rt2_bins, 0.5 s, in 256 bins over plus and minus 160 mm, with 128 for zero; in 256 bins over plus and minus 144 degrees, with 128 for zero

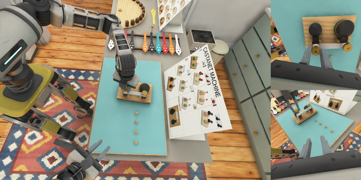R 446 -147 152, 28 77 -57, 94 -34 0, 29. L 440 146 111, 0 0 -100, 100 -9 0, 27. Base. Camera 538 -186 745, -7 47 -88, 95 29 8

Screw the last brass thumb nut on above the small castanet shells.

0 128 128 128 128 128 128 188 128 128 122 128 128 128 217 128 128 128
